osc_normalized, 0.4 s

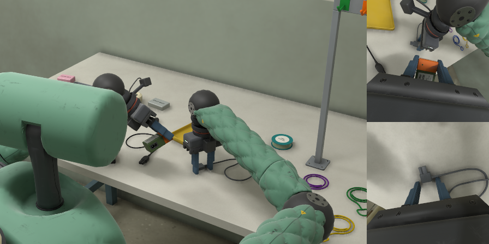R 776 321 13, 0 0 -100, 95 -30 0, 38. L 676 374 149, 53 -50 -69, -39 -86 33, 45. Camera -350 -678 995, 63 61 -48, 69 -72 0

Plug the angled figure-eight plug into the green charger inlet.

[0.002, 0.004, 0.007, 0.000, 0.000, 0.000, 0.99, 0.000, 0.000, 0.000, 0.000, 0.000, 0.000, 0.37]
